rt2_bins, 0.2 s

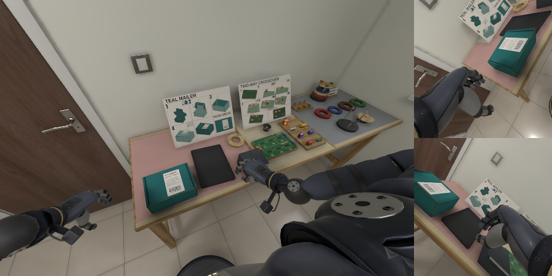R 365 -291 173, 40 11 -91, 88 23 42, 17, tips 15 31 125, 21 63 125, 5 63 125, -13 63 122, -28 65 109. L 421 225 195, 0 0 -100, -86 51 0, 60, tips 15 -9 124, 21 -84 125, 4 -84 125, -12 -85 121, -27 -87 109. Base. Camera 124 -32 737, 63 -27 -72, -40 -92 0

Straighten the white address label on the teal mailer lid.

1 128 128 128 128 128 128 211 128 128 128 128 128 128 128 128 128 128 128 128 128 128 128 128 128 128 128 128 128 93 128 128 128 128 128 128 128 128 128 128 128 128 128 128 128 128 128 128
